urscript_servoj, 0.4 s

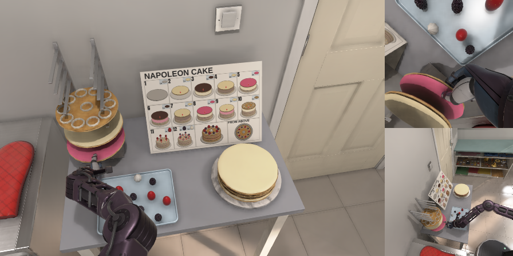R joints 87 12 -115 69 44 -40 -102, 700 8 895, 97 22 -9, -8 -2 -100, 5, tips 13 31 104, 20 50 105, 5 49 105, -8 33 50, -18 33 46. Torso joints 629. Base. Camera 140 -344 1721, 65 4 -76, 5 -100 -1
servoj([1.5272, 0.2072, -2.0015, 1.2094, 0.7632, -0.6974, -1.7813])
rq_move(238)
set_thumb([0.013, 0.031, 0.104])
set_index([0.020, 0.050, 0.105])
set_middle([0.005, 0.049, 0.105])
set_ring([-0.008, 0.033, 0.050])
set_little([-0.018, 0.033, 0.046])
set_torso([0.629])
set_base([0.000, 0.000, 0.0000])

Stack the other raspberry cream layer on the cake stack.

servoj([1.5295, 0.4059, -1.9672, 1.6919, 0.3470, -0.9605, -1.4555])
rq_move(255)
set_thumb([0.013, 0.040, 0.101])
set_index([0.019, 0.046, 0.104])
set_middle([0.005, 0.044, 0.103])
set_ring([-0.008, 0.033, 0.048])
set_little([-0.018, 0.033, 0.044])
set_torso([0.635])
set_base([0.000, 0.000, -0.0001])
